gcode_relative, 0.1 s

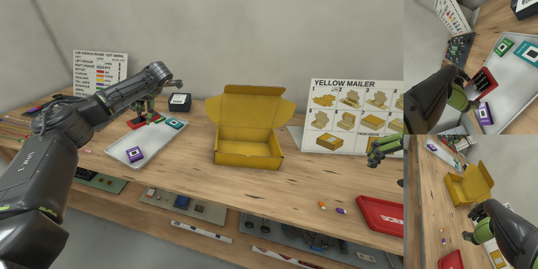R 412 -293 220, 20 3 -98, 64 75 16, 37, tips 16 21 125, 20 72 125, 4 72 125, -12 73 122, -27 75 109. L 565 414 124, -30 15 -94, -47 -88 1, 33, tips 15 -13 124, 14 -78 125, 6 -45 63, -10 -43 56, -22 -42 51. Base. Head 16 39. Camera 104 24 485, 75 22 -63, 28 -96 0

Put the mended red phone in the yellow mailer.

T2 G91 G1 X-0.7 Y-3.3 Z5.0 A-0.1 B0.1 C-2.3 S18.1
